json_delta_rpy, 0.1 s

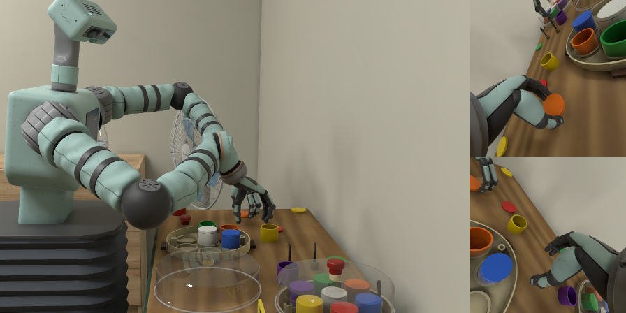R 504 -150 954, -1 0 -100, 98 22 -1, 54, tips 13 6 104, 18 72 105, 3 73 105. L 512 104 893, 0 0 -100, -69 72 0, 43, tips 13 -12 104, 18 -67 105, 3 -69 105. Base. Camera 348 -1365 1330, 9 98 -18, 100 -9 2

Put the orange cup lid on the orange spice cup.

{"right": {"position": {"x": 7.7, "y": -19.8, "z": 0.3}, "rotation": {"roll": 0.0, "pitch": 0.0, "yaw": 3.8}, "grip": 0.68}, "left": {"position": {"x": -7.6, "y": -20.0, "z": 7.9}, "rotation": {"roll": -0.2, "pitch": -0.1, "yaw": -1.2}, "grip": 0.34, "index": {"index_x": 0.2, "index_y": -0.1, "index_z": -1.0}}}
